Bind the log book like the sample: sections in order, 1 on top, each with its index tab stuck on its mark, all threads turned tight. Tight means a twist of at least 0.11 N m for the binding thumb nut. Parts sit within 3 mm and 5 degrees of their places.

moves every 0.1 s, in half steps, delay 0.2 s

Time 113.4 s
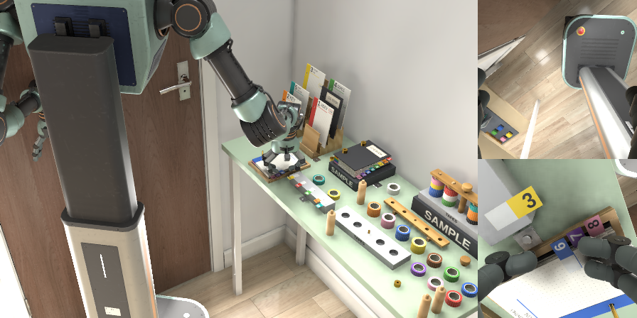C536 R532798643497600508400497494036t500474629i512525630m488531631e513706570 L356770626499600499598501481126t500575645i512426647m488426647e342694551

R500492500m500497499
hold
hold
R498494508505504497500t500495500i500505500m500504500
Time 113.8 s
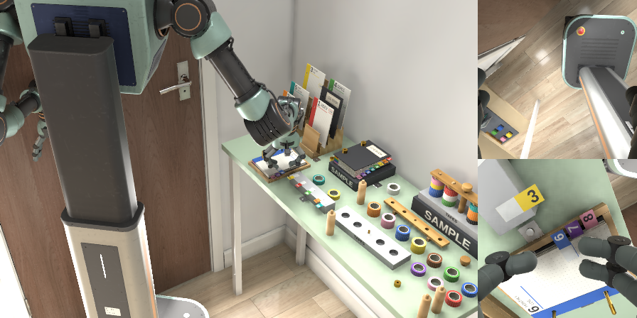C536 R532794643497600508400497494034t500474629i512525630m488526631e515704568 L356770626499600499598501481126t500575645i512426647m488426647e342694551

R499484518510508492500t500490504i500513508m500513508
R498474529518514488500t500485513i500516515m500516515
R498466539525518486500t500478515i500521514m500521514
R498462545529520485500t500471512i500526509m500526509
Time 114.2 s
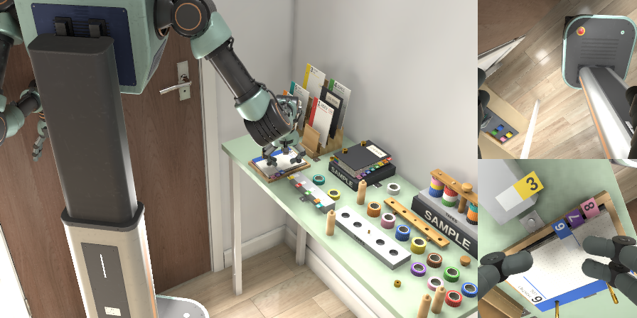C536 R533792646501599513400501498047t500468631i512532635m488532635e515704568 L356770626499600499598501481126t500575645i512426647m488426647e342694551

R500460548531522484500t500474505i500525503m500525503
R499460549531522484500t500482501
R499462549529522483500
R499462549529522483500t500496500
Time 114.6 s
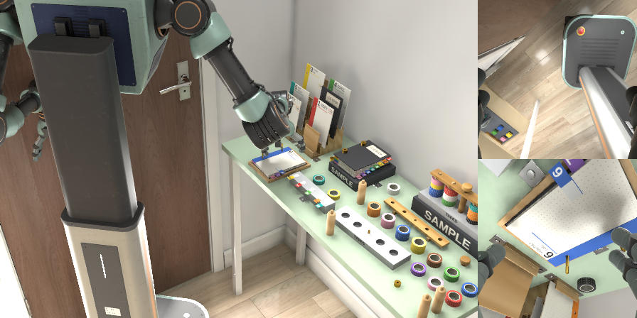C536 R533784656515593532402511515107t500438646i512561647m488562647e514703564 L356770626499600499598501481126t500575645i512426647m488426647e342694551

R497462551531522484500
R497462549531522484500
R499462549529522483500
R499462549529522483500
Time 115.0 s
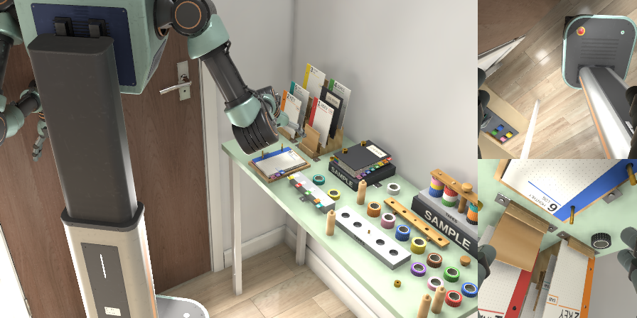C536 R533776667532582548407517533118t500432646i512566646m488567647e507707563 L356770626499600499598501481126t500575645i512426647m488426647e342694551

R499462549529522483500
R499462549532522482500
R499464549532522482500
R498464551529522483500
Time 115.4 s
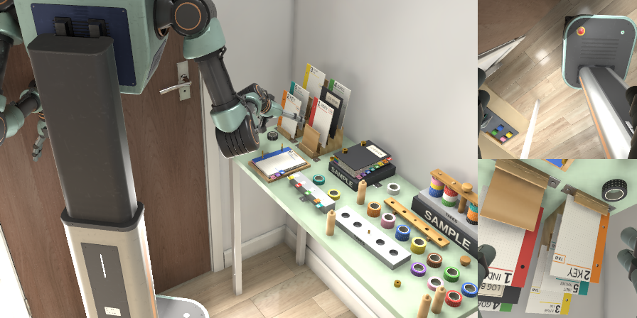C536 R534767678549565557416518552118t500431646i512566646m488567647e496713567 L356770626499600499598501481126t500575645i512426647m488426647e342694551

R500462552529522483500
R500462552530522481500
R500462552532522482500
R501464550531522484500
